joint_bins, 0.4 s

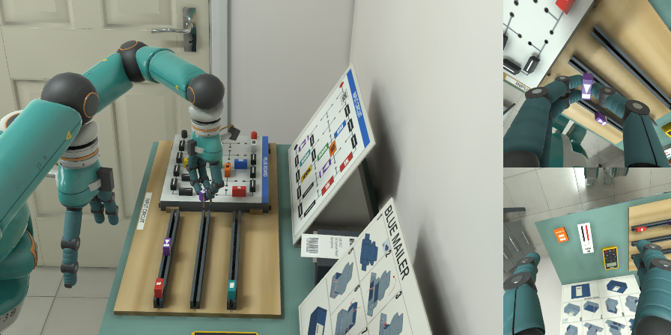R joints 149 71 -74 107 131 -107 -14, 372 -146 305, 0 0 -100, 0 100 0, 126, tips 0 -75 146, 12 74 147, -12 74 147. L joints 107 92 -64 114 -74 97 5, 445 309 117, -2 2 -100, 71 -71 -2, 8, tips 0 13 145, 12 -12 146, -12 -13 146. Torso joints 388. Base. Camera 730 -906 931, -13 84 -52, 99 16 2

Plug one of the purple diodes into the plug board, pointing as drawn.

128 128 128 128 128 128 128 255 128 128 128 128 128 128 128 128 128 110 161 132 119 125 124 28 0 128 128 128 128 128 128 128 128 128 128 128 128 128
